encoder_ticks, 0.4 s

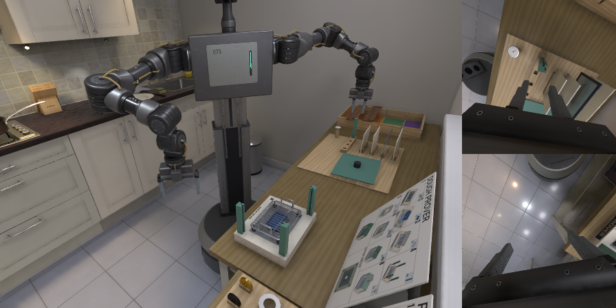R joints 81 36 -103 101 -74 -10 155, 490 -258 886, 0 0 -100, 0 100 0, 110. L joints 78 131 -107 101 -63 3 23, 5 706 945, 0 0 -100, 59 81 0, 40. Torso joints 810. Base. Camera 1228 -142 1413, -88 9 -47, 13 99 -6
2975,2454,876,3197,1211,1932,3807,110,2941,3539,833,3193,1326,2082,2310,40,810,0,0,2048

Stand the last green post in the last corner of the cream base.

2974,2455,876,3197,1212,1932,3806,110,2973,3527,753,3108,1375,2095,2247,40,810,0,0,2048
